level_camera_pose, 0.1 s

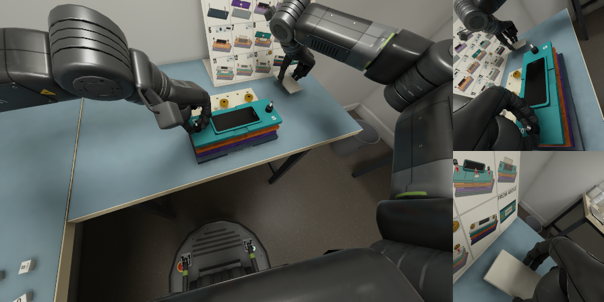R 246 348 506, 1 100 1, 91 -1 41, 50, tips 15 13 124, 24 77 125, 6 77 125, -10 42 58, -22 41 53. L -60 302 237, 0 100 0, -70 0 -71, 14, tips 14 -31 125, 24 -59 126, 6 -60 126, -10 -42 58, -22 -41 53. Base. Camera 400, 4 87 48, 100 -5 0
R562587376501600501591499541050t500500500i500500500m500500500r500500500l500500500 L485575309500600500430500429014t500500500i500500500m500500500r500500500l500500500 B500500500

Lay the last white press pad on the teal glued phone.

R554582369500600501582499557035t501508499i500498500m500497499l501499501 L485576309500600500430500429015t500501500i500499500m500499500l501501501
